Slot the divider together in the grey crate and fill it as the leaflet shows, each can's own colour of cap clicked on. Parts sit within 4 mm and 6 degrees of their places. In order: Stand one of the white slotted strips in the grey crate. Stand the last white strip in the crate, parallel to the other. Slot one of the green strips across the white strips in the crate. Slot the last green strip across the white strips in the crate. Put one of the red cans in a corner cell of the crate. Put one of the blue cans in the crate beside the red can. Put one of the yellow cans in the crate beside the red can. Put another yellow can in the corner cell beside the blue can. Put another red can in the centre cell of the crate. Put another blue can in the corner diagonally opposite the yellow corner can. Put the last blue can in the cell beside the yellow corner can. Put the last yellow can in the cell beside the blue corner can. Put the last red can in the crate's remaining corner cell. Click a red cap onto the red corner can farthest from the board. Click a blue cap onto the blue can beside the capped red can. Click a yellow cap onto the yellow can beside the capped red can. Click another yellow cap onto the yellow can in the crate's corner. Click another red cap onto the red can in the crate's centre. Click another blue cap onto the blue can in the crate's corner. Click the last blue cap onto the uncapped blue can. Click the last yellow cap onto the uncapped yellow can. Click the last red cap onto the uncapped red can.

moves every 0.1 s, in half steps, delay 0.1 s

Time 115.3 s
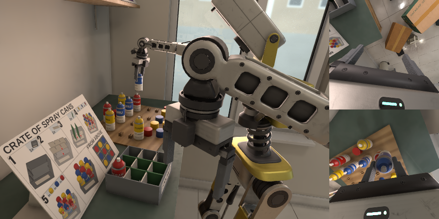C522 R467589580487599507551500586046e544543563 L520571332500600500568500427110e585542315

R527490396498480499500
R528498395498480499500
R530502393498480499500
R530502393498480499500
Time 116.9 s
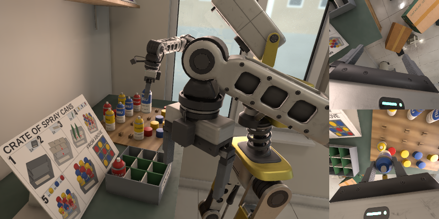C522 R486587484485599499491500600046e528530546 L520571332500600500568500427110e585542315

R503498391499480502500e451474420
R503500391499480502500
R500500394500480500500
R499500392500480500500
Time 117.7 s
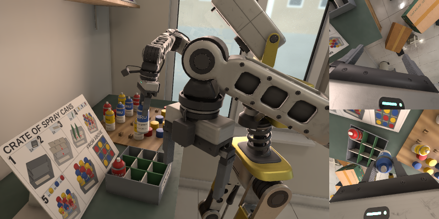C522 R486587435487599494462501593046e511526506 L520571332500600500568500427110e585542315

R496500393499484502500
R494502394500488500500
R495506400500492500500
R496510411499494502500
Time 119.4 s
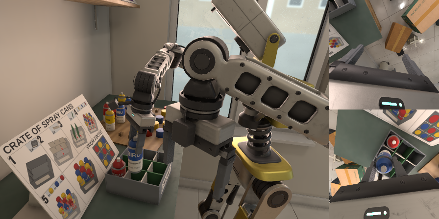C522 R485603400487599493450500587046e511538473 L520571332500600500568500427110e585542315

R500574500
R500556500
R500538500
R502526501
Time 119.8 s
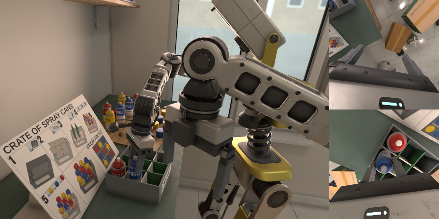C522 R485620400487599492450500587046e510547471 L520571332500600500568500427110e585542315

R500512500
R500504500
hold
hold
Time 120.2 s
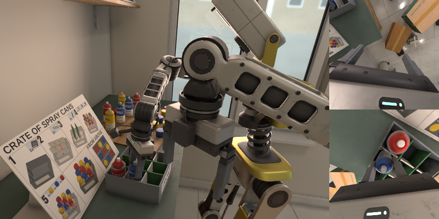C522 R485624400486599492450500587046e510549471 L520571332500600500568500427110e585542315

R500502500500498500510
hold
hold
hold
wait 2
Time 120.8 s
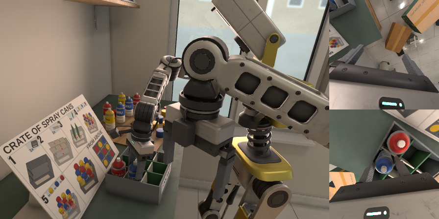C522 R485624400486599492450500586056e510549471 L520571332500600500568500427110e585542315

R500482500
R500460503500500500507
R496436520500502500500
R489428540
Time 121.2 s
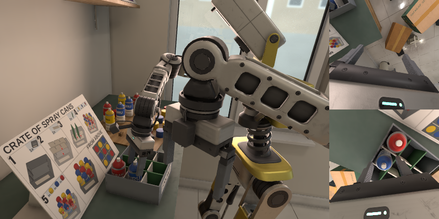C522 R485618400486599492450500586063e510547472 L520571332500600500568500427110e585542315

R482448569499502502500
R476478594499504502500e488464590
R472494605500506503500e492472594
R472498605499506504500e497486598
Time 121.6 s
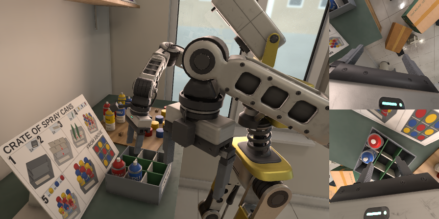C522 R480609417485598492452500588063e507538487 L520571332500600500568500427110e585542315

R473500604499508504500e502492598
R472500605497508503500e509492596
R473500607499508504500
R473498607498508506500
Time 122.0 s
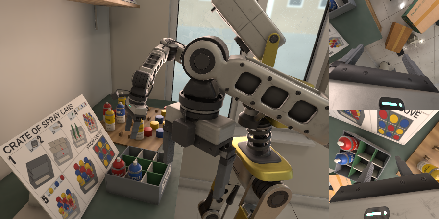C522 R474609441481598491457500590063e508535508 L520571332500600500568500427110e585542315

R473498604499508504500
R472500605499508504500
R472500605499508504500
R472498605498508506500
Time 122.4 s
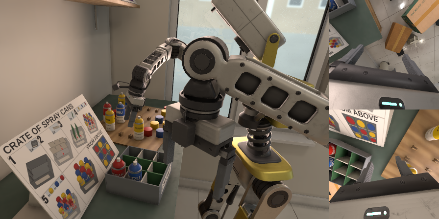C522 R468609464476597491463500593063e514536528 L520571332500600500568500427110e585542315

R472500605498508506500e541508568
R473500607499508504500
R473498604499508504500
R472498605500508506500
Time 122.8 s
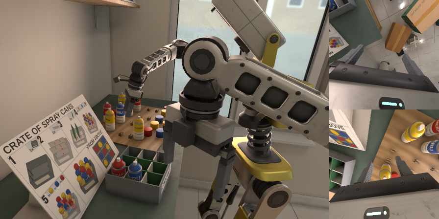C522 R462608488472596490468500595063e523538544 L520571332500600500568500427110e585542315

R472500605500510506500
R473500607499508504500
R473500607499508504500e535514533
R472498605499508507500e530510526
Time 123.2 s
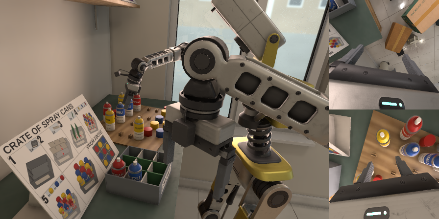C522 R456608514468594492475500597063e534543556 L520570332500600500568500427110e585542315

R472498605499508507500e528510522
R473500607500508506500e522510517
R473498607500508506500
R472498605499510504500
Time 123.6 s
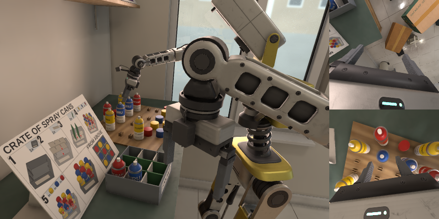C522 R450608538463592493481500598063e539545560 L520571332500600500568500427110e585542315

R472500605499508504500
R473500604500506506500
R474498600500506506500
R476498591
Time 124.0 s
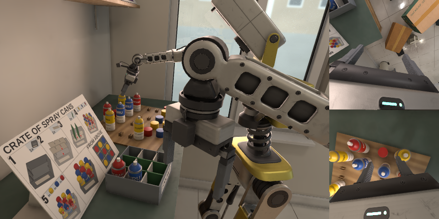C522 R445608558460591494486500599063e539547560 L520571332500600500568500427110e585542315

R483500568
R489500543
R494498522
hold
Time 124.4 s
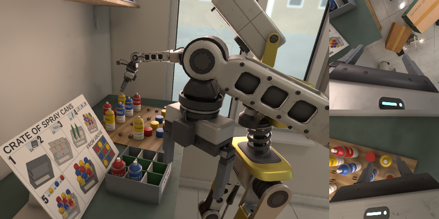C522 R442607571459591495487500599063e534549557 L520571332500600500568500427110e585542315

hold
hold
hold
R498516499
R496534499
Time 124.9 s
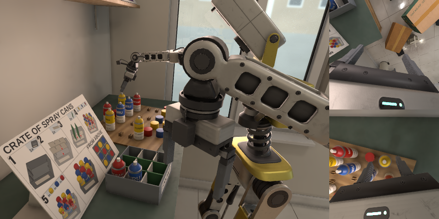C522 R441608572459591495487500599063e533550556 L520571332500600500568500427110e585542315

R494552498
R496560499
R498550499
R500532500
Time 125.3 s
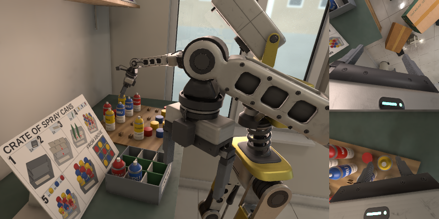C522 R441618571459591495487500599063e531554555 L520571332500600500568500427110e585542315

R500514500
hold
hold
R502500501500500500471
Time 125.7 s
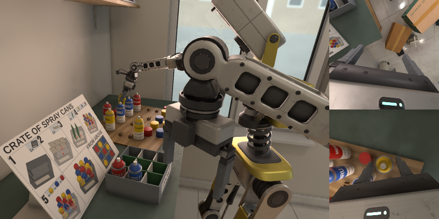C522 R441622571459591495487500599063e531556554 L520571332500600500568500427110e585542315

hold
R500500500
hold
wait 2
R500482500
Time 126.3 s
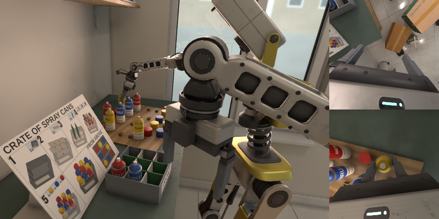C522 R441622571459591495487500599046e531556554 L520571332500600500568500427110e585542315

R500460500
R500428500
R500404497499498502500e510458506
R502394489499494502500
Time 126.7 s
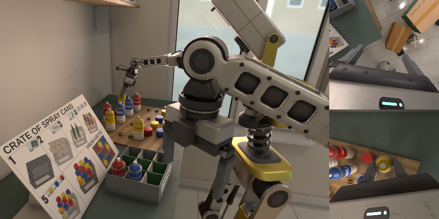C522 R441611571459591495486500599046e533550556 L520571332500600500568500427110e585542315

R507398477500492500500
R511416451500490500500
R516436424500488500500
R519458405500488500500
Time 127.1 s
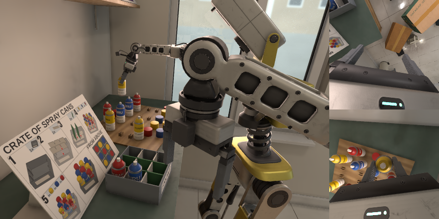C522 R442591563459591492480500598046e537543558 L520571332500600500568500427110e585542315

R523476398498488499500
R523488395498488499500e512488505
R523496395498488499500
R523500392500488500500
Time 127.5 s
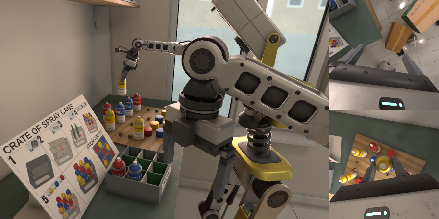C522 R447586541460591488471500596046e540540560 L520571332500600500568500427110e585542315

R524500391500488500500
R524498394497488500500
R524500394498488499500e480486483
R524500394500486500500e477478477
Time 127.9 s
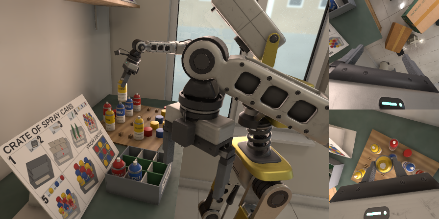C522 R452586520461591485464500593046e539539558 L520571332500600500568500427110e585542315

R524500394500488500500
R523500395500488500500
R523500395500488500500
R524498394497488500500
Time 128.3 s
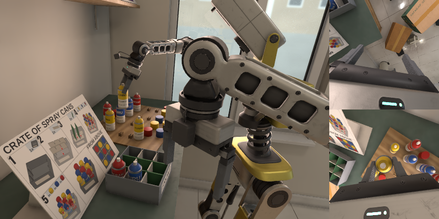C522 R457586493463591481454500589046e531534550 L520571332500600500568500427110e585542315

R524498394498488499500e464476453
R524500394500488500500e462474446
R524498394500488500500e464478441
R524500394500488500500e465482437
